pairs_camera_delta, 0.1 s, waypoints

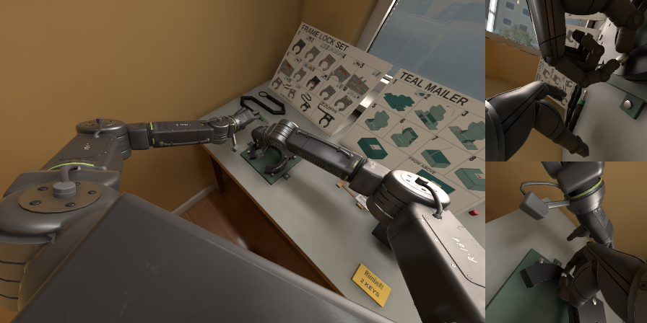R 62 -64 695, 4 44 90, -52 -76 40, 1, tips 15 28 91, 16 47 91, 6 36 59, -8 34 53, -17 33 47. L 23 -163 734, 11 -10 99, -80 58 15, 81, tips 13 11 103, 20 -89 104, 6 -90 106, -9 -33 55, -18 -33 50. Base. Camera 1368, 0 -54 -84

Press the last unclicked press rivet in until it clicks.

R: position x=+0 y=+0 z=-1 rotation rx=+0.1 ry=-0.3 rz=-0.1 grip=-1 thumb thumb_x=+0 thumb_y=+4 thumb_z=-2 index index_x=+1 index_y=-4 index_z=-2 middle middle_x=+0 middle_y=+0 middle_z=-4 ring ring_x=+0 ring_y=+0 ring_z=-3 little little_x=+0 little_y=+0 little_z=-3 | L: position x=+1 y=-1 z=+0 thumb thumb_x=-1 thumb_y=+0 thumb_z=+0 index index_x=+0 index_y=+0 index_z=+0 middle middle_x=+0 middle_y=+0 middle_z=-1 ring ring_x=+0 ring_y=+0 ring_z=+0 little little_x=+0 little_y=+0 little_z=+0 | base forward=+0 left=+0 turn_left=+0.0
